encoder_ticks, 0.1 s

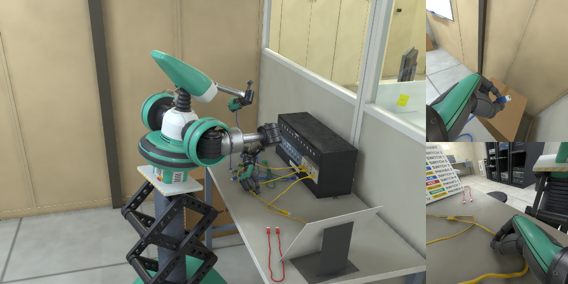R joints 97 8 -127 83 -69 105 72, 369 -152 773, 13 -66 -74, -97 -23 4, 0, tips 17 42 125, 16 54 126, 7 44 74, -10 40 66, -21 39 59. L joints 121 31 -128 75 -114 99 0, 645 377 992, 58 43 -69, 59 -81 0, 1, tips 18 -35 124, 18 -58 125, 7 -45 63, -10 -43 56, -22 -42 51. Torso joints 213. Base. Camera -732 -1405 1776, 51 76 -41, 83 -56 0
3157,2134,603,2997,1263,3245,2869,0,17,42,125,16,54,126,7,44,74,-10,40,66,-21,39,59,3425,2403,594,2901,750,3179,2047,1,18,-35,124,18,-58,125,7,-45,63,-10,-43,56,-22,-42,51,213,0,0,2048

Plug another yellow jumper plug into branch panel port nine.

3155,2135,601,2996,1262,3243,2867,0,18,63,115,20,32,116,7,44,71,-10,40,63,-21,39,56,3425,2403,594,2900,750,3180,2047,0,19,-57,115,20,-35,114,7,-45,63,-11,-43,56,-22,-42,50,213,0,0,2048
